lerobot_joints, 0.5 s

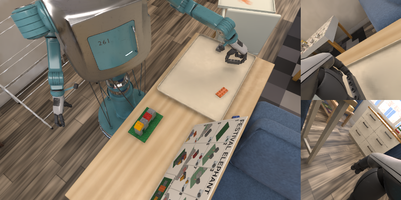R joints -56 -12 19 118 -8 -22 31, 90 -347 695, 0 0 -100, 77 -64 0, 96, tips 15 -12 123, 21 106 124, 4 106 125. L joints -21 39 28 108 21 -67 45, 331 571 827, 0 0 -100, -66 -75 0, 39, tips 15 -9 125, 15 -81 125, 6 -44 67. Torso joints 331. Base. Camera 754 -171 1658, -46 24 -86, 50 87 -3
{"right_j1.pos": -55.7, "right_j2.pos": -11.9, "right_j3.pos": 18.9, "right_j4.pos": 117.9, "right_j5.pos": -8.3, "right_j6.pos": -21.9, "right_j7.pos": 30.9, "right_grip.pos": 100, "right_thumb_x.pos": 15.0, "right_thumb_y.pos": -12.0, "right_thumb_z.pos": 123.1, "right_index_x.pos": 21.2, "right_index_y.pos": 105.7, "right_index_z.pos": 124.2, "right_middle_x.pos": 4.1, "right_middle_y.pos": 106.2, "right_middle_z.pos": 125.3, "left_j1.pos": -21.4, "left_j2.pos": 39.4, "left_j3.pos": 28.1, "left_j4.pos": 108.4, "left_j5.pos": 20.8, "left_j6.pos": -66.9, "left_j7.pos": 44.6, "left_grip.pos": 40, "left_thumb_x.pos": 15.5, "left_thumb_y.pos": -8.7, "left_thumb_z.pos": 124.6, "left_index_x.pos": 15.5, "left_index_y.pos": -81.3, "left_index_z.pos": 125.4, "left_middle_x.pos": 6.2, "left_middle_y.pos": -43.7, "left_middle_z.pos": 66.7, "t1.pos": 330.9, "forward.pos": 0.0, "left.pos": 0.0, "turn_left.pos": 0.0}

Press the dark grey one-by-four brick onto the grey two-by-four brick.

{"right_j1.pos": -55.7, "right_j2.pos": -11.9, "right_j3.pos": 18.9, "right_j4.pos": 117.9, "right_j5.pos": -8.3, "right_j6.pos": -21.9, "right_j7.pos": 30.9, "right_grip.pos": 100, "right_thumb_x.pos": 15.0, "right_thumb_y.pos": -11.9, "right_thumb_z.pos": 123.1, "right_index_x.pos": 21.2, "right_index_y.pos": 105.6, "right_index_z.pos": 124.3, "right_middle_x.pos": 4.0, "right_middle_y.pos": 106.1, "right_middle_z.pos": 125.3, "left_j1.pos": -21.8, "left_j2.pos": 40.3, "left_j3.pos": 29.6, "left_j4.pos": 110.3, "left_j5.pos": 22.1, "left_j6.pos": -69.2, "left_j7.pos": 44.5, "left_grip.pos": 25, "left_thumb_x.pos": 17.1, "left_thumb_y.pos": -31.5, "left_thumb_z.pos": 122.3, "left_index_x.pos": 17.4, "left_index_y.pos": -59.4, "left_index_z.pos": 122.3, "left_middle_x.pos": 6.3, "left_middle_y.pos": -44.7, "left_middle_z.pos": 63.1, "t1.pos": 330.9, "forward.pos": 0.0, "left.pos": -0.1, "turn_left.pos": 0.0}
